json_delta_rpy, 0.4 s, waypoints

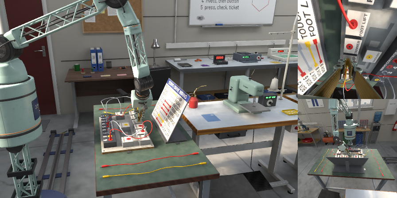R 748 36 884, 0 51 -86, -100 0 0, 9. Base. Camera 489 -1459 1556, 20 92 -34, 98 -21 0

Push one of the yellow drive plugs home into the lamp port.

{"arm": {"position": {"x": 0.1, "y": 0.0, "z": -6.3}, "rotation": {"roll": -0.9, "pitch": 0.0, "yaw": -0.1}, "grip": 0.00}, "base": {"forward": -0.1, "left": 0.1, "turn_left": 0.0}}
